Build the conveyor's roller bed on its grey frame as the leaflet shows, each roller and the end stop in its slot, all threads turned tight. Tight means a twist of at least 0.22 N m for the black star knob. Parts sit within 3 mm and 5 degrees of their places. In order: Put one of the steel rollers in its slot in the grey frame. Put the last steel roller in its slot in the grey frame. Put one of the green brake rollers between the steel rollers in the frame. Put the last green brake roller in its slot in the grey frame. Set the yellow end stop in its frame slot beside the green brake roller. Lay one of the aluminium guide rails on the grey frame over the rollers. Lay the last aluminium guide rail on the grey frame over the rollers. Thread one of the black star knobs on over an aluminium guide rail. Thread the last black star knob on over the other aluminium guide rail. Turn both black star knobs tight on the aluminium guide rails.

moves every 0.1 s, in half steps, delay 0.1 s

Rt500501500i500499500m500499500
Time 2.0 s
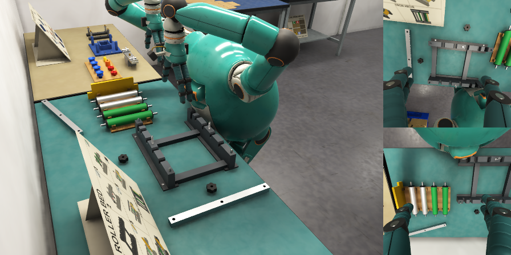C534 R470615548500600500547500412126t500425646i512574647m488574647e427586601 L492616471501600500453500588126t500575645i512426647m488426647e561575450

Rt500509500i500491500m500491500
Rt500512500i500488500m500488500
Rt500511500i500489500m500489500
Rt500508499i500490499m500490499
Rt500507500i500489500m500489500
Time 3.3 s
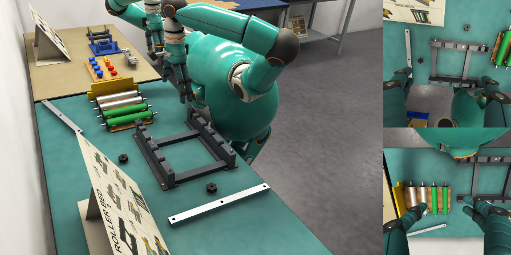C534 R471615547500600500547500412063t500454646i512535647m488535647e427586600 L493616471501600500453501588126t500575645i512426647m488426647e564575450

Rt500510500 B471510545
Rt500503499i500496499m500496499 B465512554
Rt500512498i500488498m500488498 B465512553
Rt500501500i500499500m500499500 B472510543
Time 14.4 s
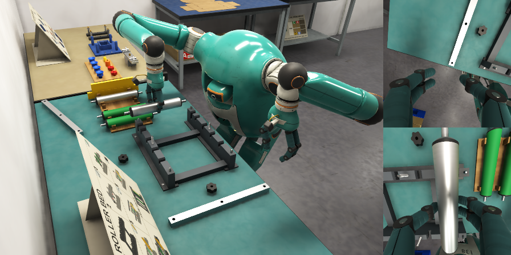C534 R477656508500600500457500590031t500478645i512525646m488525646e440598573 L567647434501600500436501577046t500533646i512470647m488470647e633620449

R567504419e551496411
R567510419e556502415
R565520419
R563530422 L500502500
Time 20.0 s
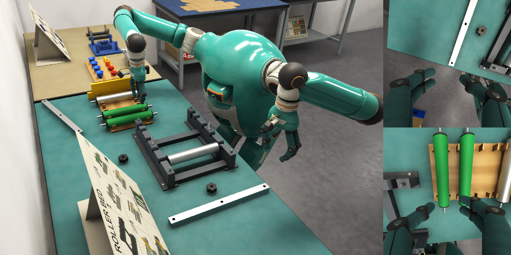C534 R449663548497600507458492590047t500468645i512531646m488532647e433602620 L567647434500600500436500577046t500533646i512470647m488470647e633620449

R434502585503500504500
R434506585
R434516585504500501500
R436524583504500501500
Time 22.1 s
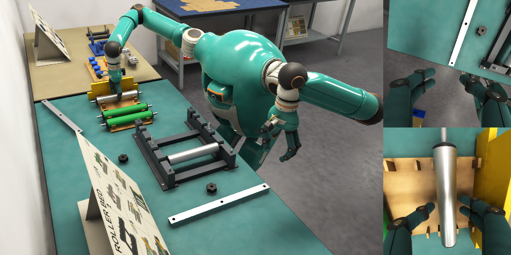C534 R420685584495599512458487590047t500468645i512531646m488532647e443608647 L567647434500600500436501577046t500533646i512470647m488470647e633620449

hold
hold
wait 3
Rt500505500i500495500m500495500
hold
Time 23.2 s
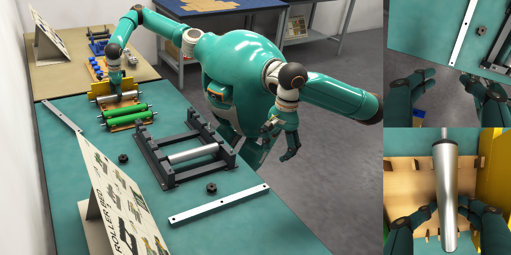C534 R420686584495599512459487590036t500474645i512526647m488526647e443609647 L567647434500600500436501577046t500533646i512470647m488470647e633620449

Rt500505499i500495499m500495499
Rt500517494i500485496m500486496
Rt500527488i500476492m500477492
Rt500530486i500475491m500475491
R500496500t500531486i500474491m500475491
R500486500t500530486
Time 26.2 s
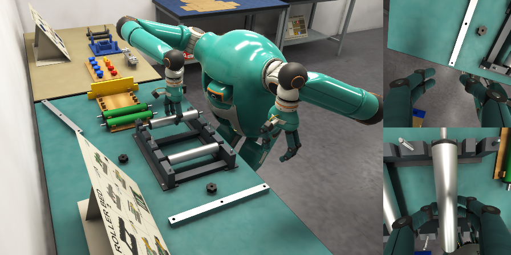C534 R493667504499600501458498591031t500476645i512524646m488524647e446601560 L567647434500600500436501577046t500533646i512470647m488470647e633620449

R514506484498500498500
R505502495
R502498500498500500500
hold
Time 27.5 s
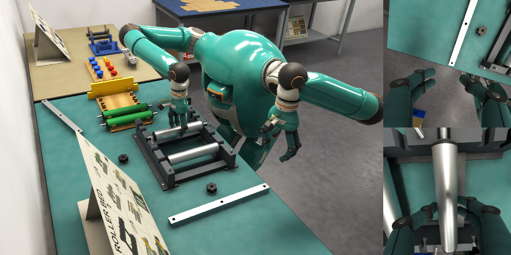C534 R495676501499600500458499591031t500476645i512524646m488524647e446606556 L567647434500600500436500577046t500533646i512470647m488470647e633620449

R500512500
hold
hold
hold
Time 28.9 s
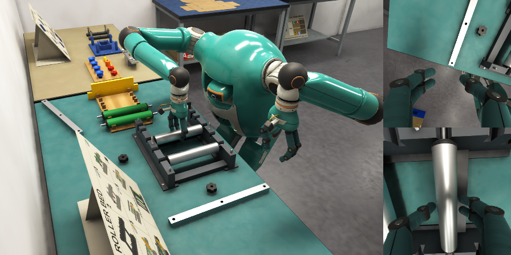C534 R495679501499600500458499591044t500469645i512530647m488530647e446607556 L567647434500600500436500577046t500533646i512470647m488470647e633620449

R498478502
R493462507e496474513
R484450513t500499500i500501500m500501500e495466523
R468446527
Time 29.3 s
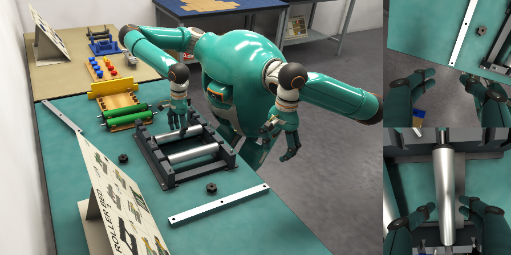C534 R493673502499600500458499591044t500469645i512530647m488530647e446602559 L567647434500600500436500577046t500533646i512470647m488470647e633620449

R450450544
R436464556i500501500
R427478564
R423488566
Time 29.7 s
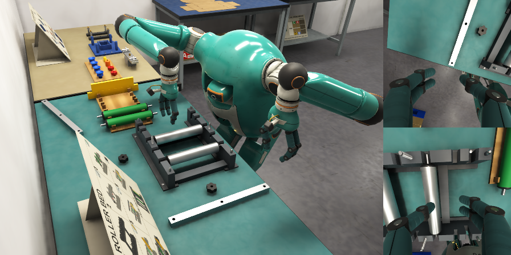C534 R481663512499600500457500591046t500468645i512531647m488531647e438599576 L567647434500600500436500577046t500533646i512470647m488470647e633620449

R421496568
R422500570502500498500e477502601
R421500568
R421502568
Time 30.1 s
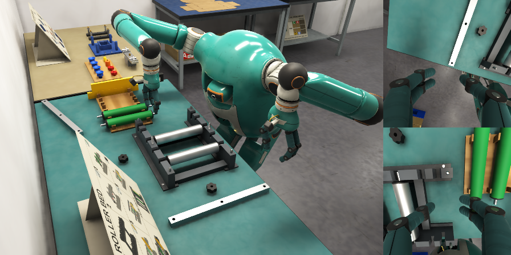C534 R464662527500600500458500591046t500468645i512531647m488531647e432600598 L567647434500600500436500577046t500533646i512470647m488470647e633620449

R421508568
R423518566500502500500
R425526564
R432530559
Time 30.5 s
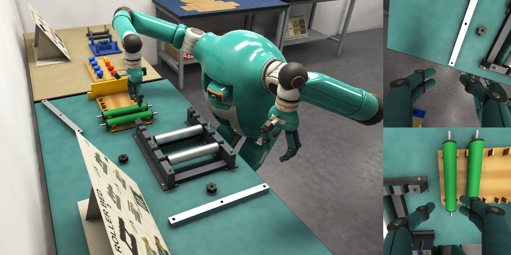C534 R447665542500600500458500591046t500468645i512531647m488531647e432604618 L567647434500600500436500577046t500533646i512470647m488470647e633620449

R441528551
R459522537e510500537
R475514522e507496517
R487506510e503498508
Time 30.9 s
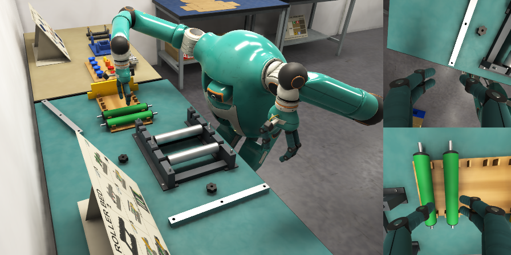C534 R436670551500600500458500591046t500468645i512531647m488531647e434606626 L567647434500600500436500577046t500533646i512470647m488470647e633620449

Re500502502
hold
hold
hold
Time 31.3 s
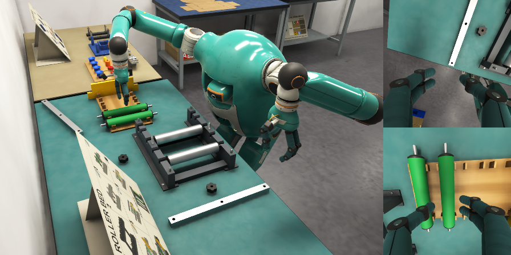C534 R434671552500600500458500591046t500468645i512531647m488531647e434606628 L567647434500600500436500577046t500533646i512470647m488470647e633620449

R500510500
R500522500
R500538500
R498548500
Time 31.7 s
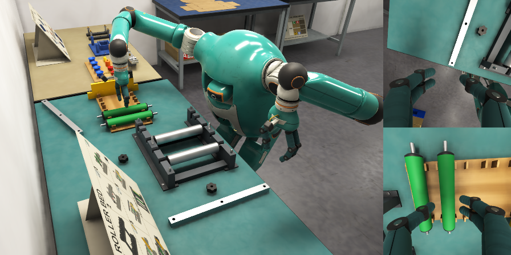C534 R434676552500600500458500591046t500468645i512531647m488531647e433607627 L567647434500600500436501577046t500533646i512470647m488470647e633620449

R498548502
R500540502
R500528500
R500518500
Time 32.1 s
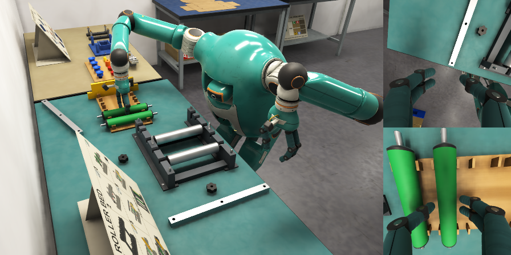C534 R434685553500600500458500591046t500468645i512531647m488531647e432611626 L567647434500600500436501577046t500533646i512470647m488470647e633620449

R500508500
hold
hold
R500500500
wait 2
Rt500505500i500495500m500495500
hold
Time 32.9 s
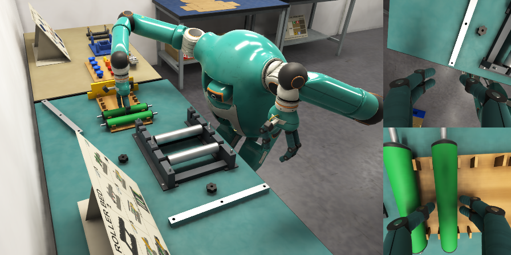C534 R434686553500600500458500591046t500468645i512531647m488531647e432611626 L567647434500600500436500577046t500533646i512470647m488470647e633620449

Ri500495500m500495500
Rt500505500i500495500m500495500
Rt500504500i500495500m500495500
Rt500501500i500498500m500498500
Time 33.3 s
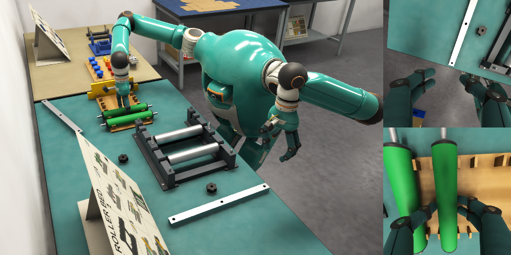C534 R434686553500600500458500591035t500474645i512526647m488526647e432611626 L567647434500600500436500577046t500533646i512470647m488470647e633620449

Rt500511496i500491497m500491497
Rt500522491i500482494m500482494
Rt500531485i500475490m500475490
Rt500530486i500476491
R500494500i500475491m500475491
R500484500t500529487
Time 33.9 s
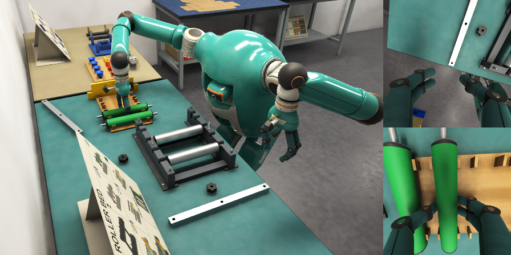C534 R434686553500600500458500591031t500476644i512524646m488524646e432611626 L567647434500600500436501577046t500533646i512470647m488470647e633620449

R505468495
R517452491
R534442483
R555444474e499476468
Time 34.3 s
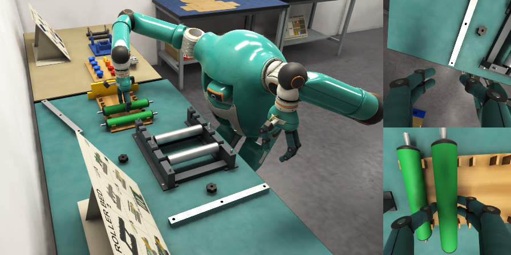C534 R438677551500600500458500591031t500476644i512524646m488524646e433608625 L567647434500600500436501577046t500533646i512470647m488470647e633620449

R574452465e497472454
R585456459
R588458454
R588460452
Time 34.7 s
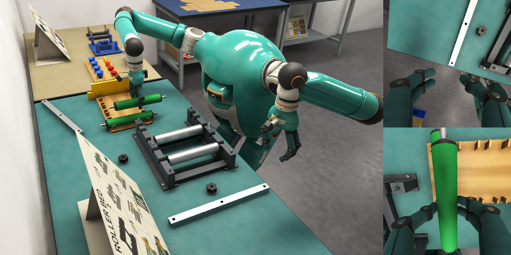C534 R456667542499600500458500591031t500476644i512524646m488524646e432603613 L567647434500600500436501577046t500533646i512470647m488470647e633620449

R585460449
R580460443e513470409
R575462436e518470406
R573466432e524474405
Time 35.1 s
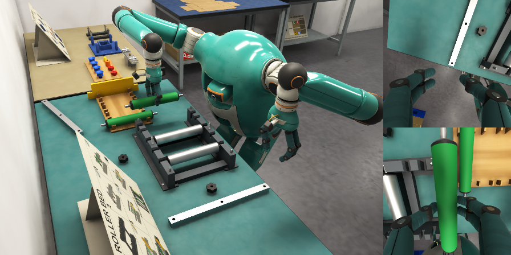C534 R474659530499600500458500591031t500476644i512524646m488524646e434597593 L567647434501600500436501577046t500533646i512470647m488470647e633620449

R568474425e530482402
R563486420e536490402
R560492414e544492402
R553496409e547498408
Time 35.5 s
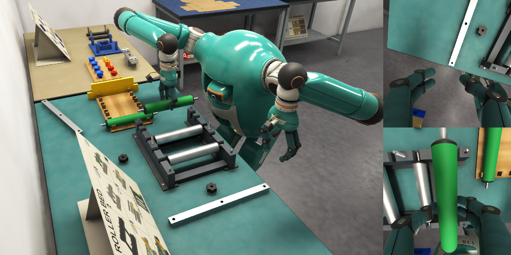C534 R488655512500600501458499591031t500476644i512524646m488524646e442594571 L567647434501600500436501577046t500533646i512470647m488470647e633620449

R547506410e550504414
R544518415498498500500e549512422
R537534424e544524431
R527548435e536530444
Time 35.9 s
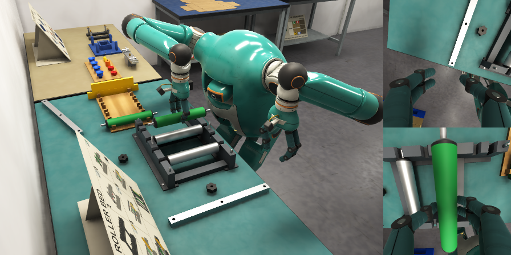C534 R498660494500600501458499591031t500476644i512524646m488524646e453597553 L567647434500600500436501577046t500533646i512470647m488470647e633620449

R519546453
R510532472
R506516485
hold
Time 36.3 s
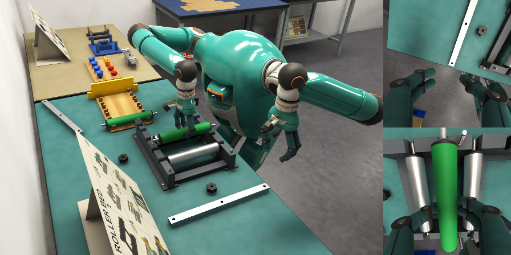C534 R501668486500600500458500591031t500476644i512524646m488524646e457602546 L567647434500600500436501577046t500533646i512470647m488470647e633620449

hold
hold
hold
hold
R500506500
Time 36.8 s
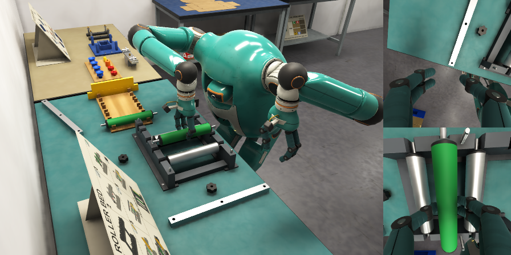C534 R501668486500600500458500591031t500476644i512524646m488524646e457602546 L567647434500600500436501577046t500533646i512470647m488470647e633620449

R500516502
R500526502
R500532502502500498500
R500534502
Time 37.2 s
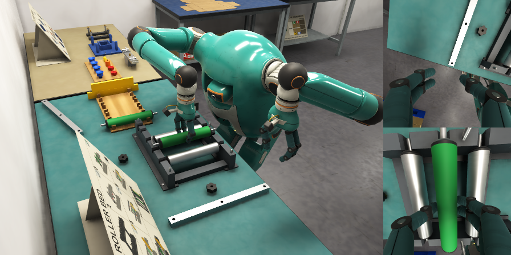C534 R502673486501600501458500591031t500476644i512524646m488524646e457605546 L567647434500600500436500577046t500533646i512470647m488470647e633620449

R500530500
R500522500
R500512502
R500504502
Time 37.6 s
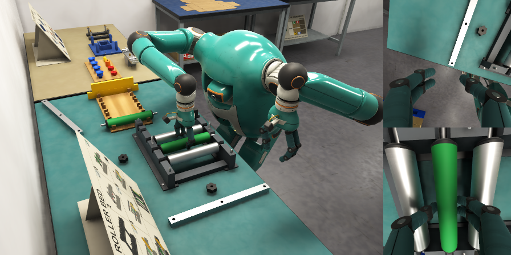C534 R501679486501600501458500591031t500476644i512524646m488524646e456608545 L567647434500600500436500577046t500533646i512470647m488470647e633620449

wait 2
R500502500t500522491i500481493m500481493
Rt500508498i500493498m500493498
Rt500499500i500501500m500501500
Rt500498500i500502500m500502500
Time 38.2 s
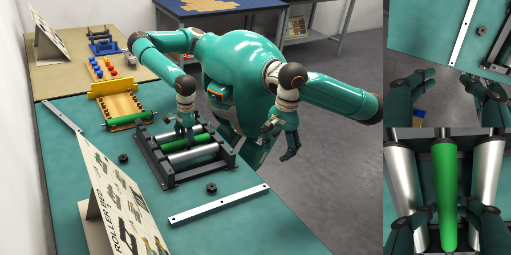C534 R501679486501600501458500591032t500475644i512524646m488524647e456609545 L567647434500600500436500577046t500533646i512470647m488470647e633620449

Rt500497500i500503500m500503500
Rt500497500i500504500m500504500
Rt500497500
Rt500499500i500504500m500504500
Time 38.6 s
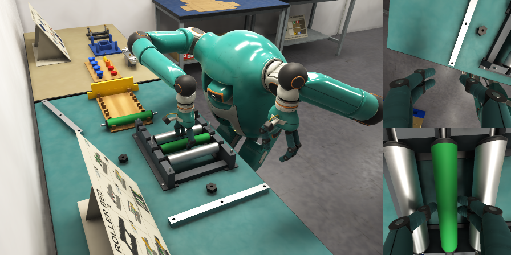C534 R502679486501600501458500591038t500472645i512527646m488527647e456609545 L567647434500600500436500577046t500533646i512470647m488470647e633620449

R498498502
R498490502i500504500
R498478502m500504500
R493462507m500502500
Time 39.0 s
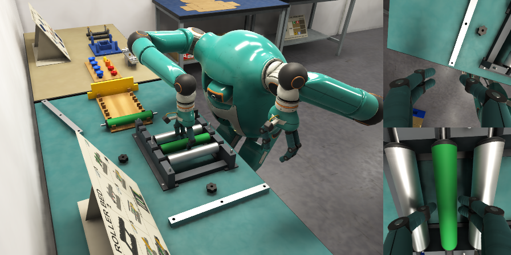C534 R501677486501600501458500591042t500471645i512530646m488530646e456608546 L567647434500600500436500577046t500533646i512470647m488470647e633620449

R484448515t500498500m500502500
R466444527m500501500
R448450542t500497501
R434464557
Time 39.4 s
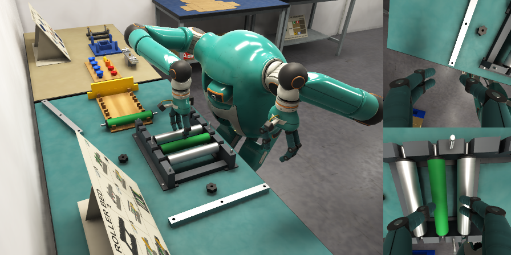C534 R494666492501600500458500591045t500469645i512531646m488531646e450602554 L567647434500600500436500577046t500533646i512470647m488470647e633620449

R425478564e449482578
R421488568
R421496568
R419500569
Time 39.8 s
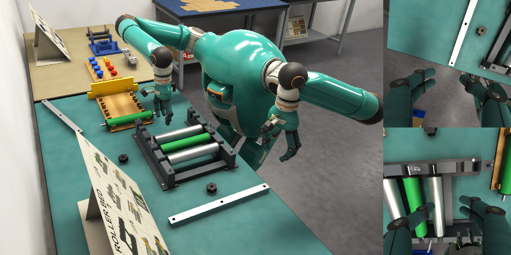C534 R479662505501600500458500591046t500468645i512531646m488531646e442599567 L567647434500600500436500577046t500533646i512470647m488470647e633620449

R417500569
R419500569500500502500
R419502569e481500590
R421506566
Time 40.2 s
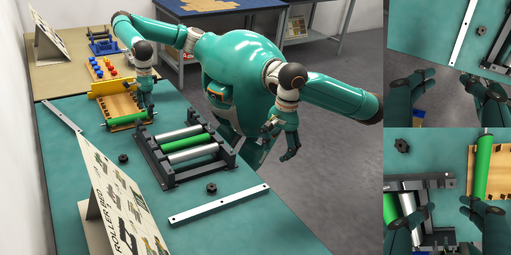C534 R459663522500600500458500591046t500468645i512531646m488531646e433601593 L567647434500600500436500577046t500533646i512470647m488470647e633620449

R425510564
R434522557
R448532544
R466532529
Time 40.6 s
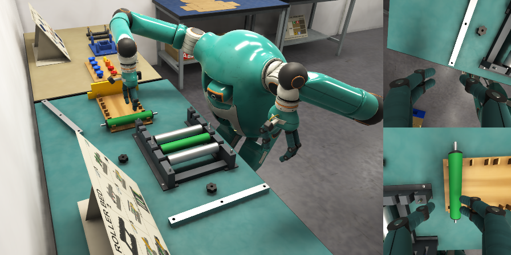C534 R444667534500600500458500591046t500468645i512531646m488531646e431604609 L567647434500600500436500577046t500533646i512470647m488470647e633620449

R480524517
R491512507
hold
hold
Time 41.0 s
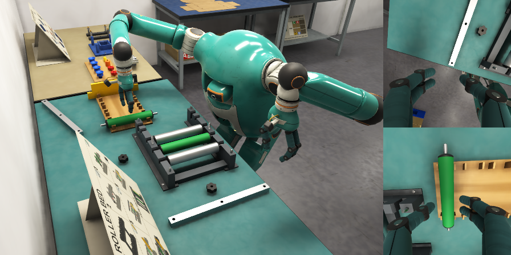C534 R441670537500600500458500591046t500468645i512531646m488531646e431606611 L567647434500600500436500577046t500533646i512470647m488470647e633620449

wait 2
R502512500
R502524500500502500500
R502540500
R502550502
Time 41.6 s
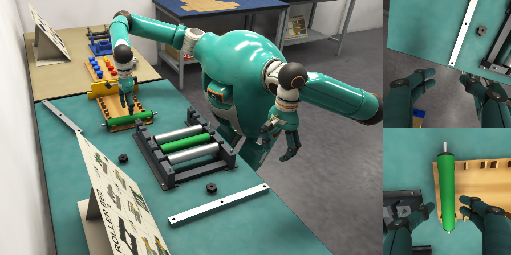C534 R442675537500600500459500591046t500468645i512531646m488531646e430608610 L567647434500600500436500577046t500533646i512470647m488470647e633620449

R502550502e497516492
R500542500e497510494
R500528500
R500518500
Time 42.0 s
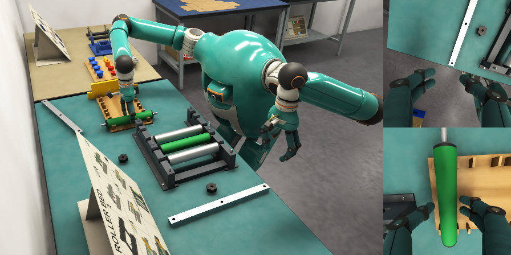C534 R442684537500600500459500591046t500468645i512531646m488531646e429611609 L567647434500600500436500577046t500533646i512470647m488470647e633620449

R500510502
hold
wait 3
Rt500505500i500495500m500495500
hold
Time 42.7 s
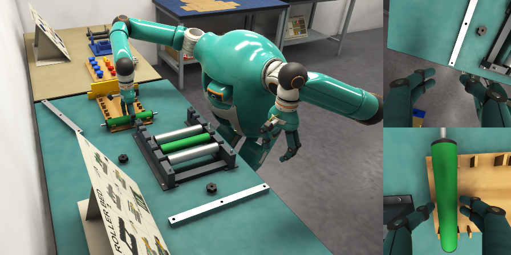C534 R442686537500600500459500591046t500468645i512531646m488531646e429611609 L567647434500600500436501577046t500533646i512470647m488470647e633620449

Rt500505500
Rt500505500i500496500m500495500
Rt500505500i500496500m500495500
Rt500501500i500496500
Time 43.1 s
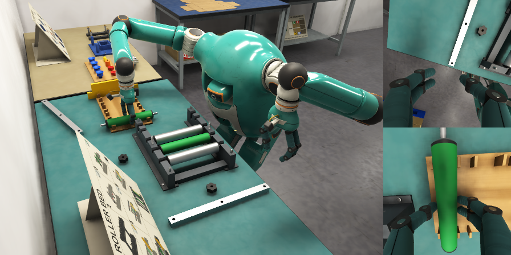C534 R442686537500600500459500591034t500474646i512526647m488525647e429611609 L567647434500600500436500577046t500533646i512470647m488470647e633620449

Rt500506498i500496499m500496499
Rt500518493i500487496m500487496
Rt500529487i500479492m500479492
Rt500531485i500476491m500476491
R500494500m500476491
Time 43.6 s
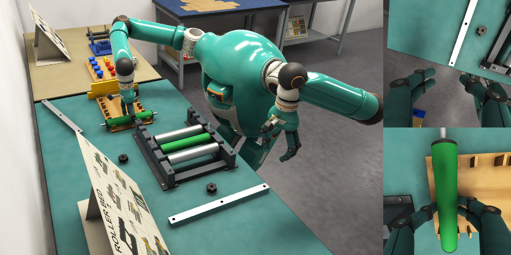C534 R442686537500600500459500591031t500476645i512524646m488524646e429611609 L567647434500600500436500577046t500533646i512470647m488470647e633620449

R500484500t500530486
R504466497i500476491
R511448494
R523432489
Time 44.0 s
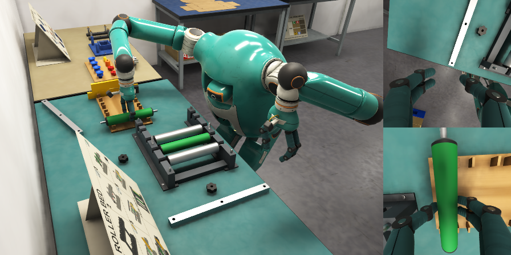C534 R443679536500600500459500591031t500476644i512524646m488524646e430609610 L567647434500600500436501577046t500533646i512470647m488470647e633620449

R539424480
R555430474
R568442470e510464456
R578458464
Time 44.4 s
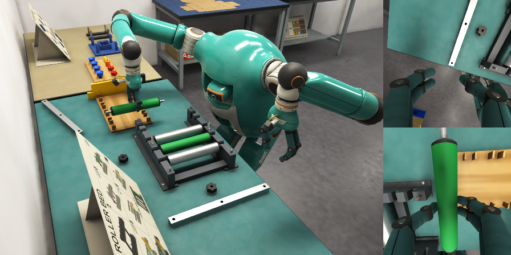C534 R454665531500600500458500591031t500476644i512524646m488524646e431602603 L567647434500600500436501577046t500533646i512470647m488470647e633620449

R585476461
R589492458
R591506458
R587516461e522494420
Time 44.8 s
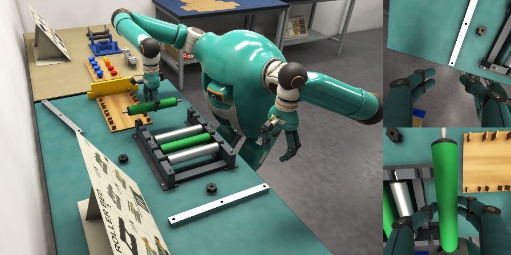C534 R474663522500600500459500591031t500476644i512524646m488524646e435599586 L567647434501600500436501577046t500533646i512470647m488470647e633620449

R578522466e522498430
R559520473e520500444
R538514482500498500500
R519506491
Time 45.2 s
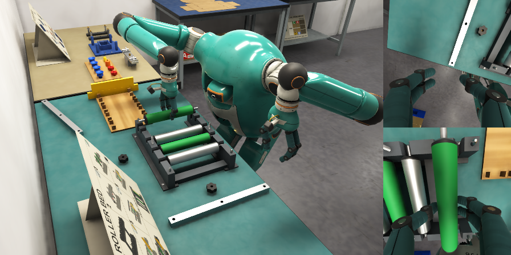C534 R487667516499600500458499591031t500476644i512524646m488524646e439599573 L567647434500600500436501577046t500533646i512470647m488470647e633620449

R508502499
hold
hold
hold
hold
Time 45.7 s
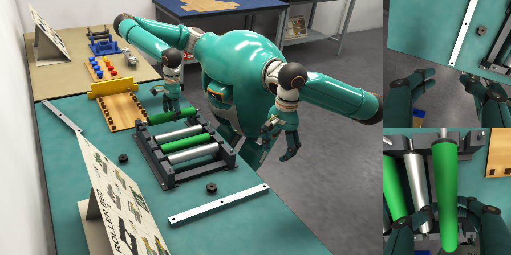C534 R488668516500600500458499591031t500476644i512524646m488524646e439599572 L567647434500600500436501577046t500533646i512470647m488470647e633620449

R500506498
R497514496
R497524496
R500530498
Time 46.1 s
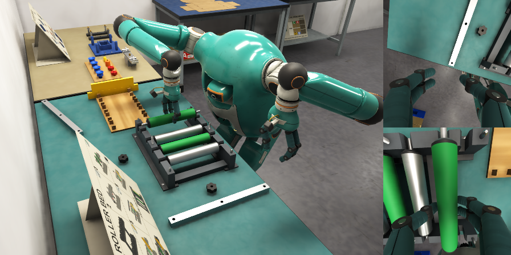C534 R488671515500600500458500591031t500476644i512524646m488524646e439601571 L567647434500600500436500577046t500533646i512470647m488470647e633620449

R500534500
R500530500
R500520500t500529487m500475491
R500512502
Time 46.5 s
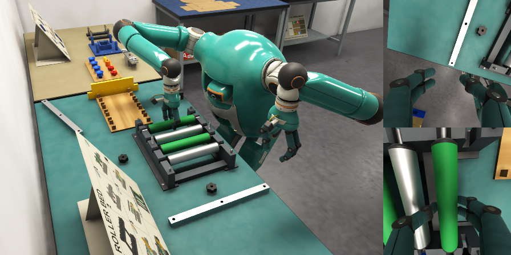C534 R488678515500600500458499591031t500476644i512524646m488524646e438605570 L567647434500600500436500577046t500533646i512470647m488470647e633620449

R500506502
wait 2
R500500500t500515495i500487496m500487496
Rt500501500i500499500m500499500
Rt500499500i500501500m500501500
